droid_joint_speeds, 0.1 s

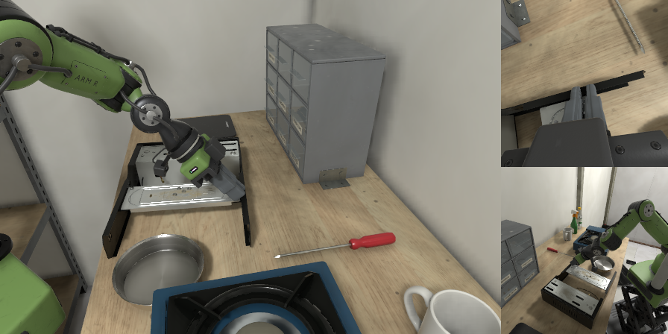R joints -66 48 31 93 51 5 27, 231 509 938, 54 35 -77, 55 -84 0, 7. Torso joints 193. Camera 563 84 1335, -48 69 -54, 83 56 -2

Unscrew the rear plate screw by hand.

[0.40, -0.18, 0.06, 0.40, -0.66, -0.37, -0.63, 1.00, 0.000]
